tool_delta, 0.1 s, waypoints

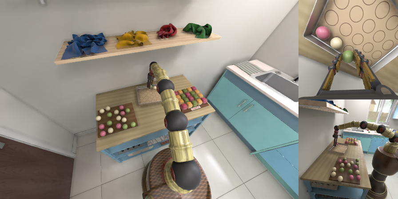R 13 812 880, -12 99 8, -63 -1 -78, 43. Base. Camera 1742, 0 77 63, 100 0 0

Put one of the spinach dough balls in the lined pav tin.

R504502526500500500499 B500500500
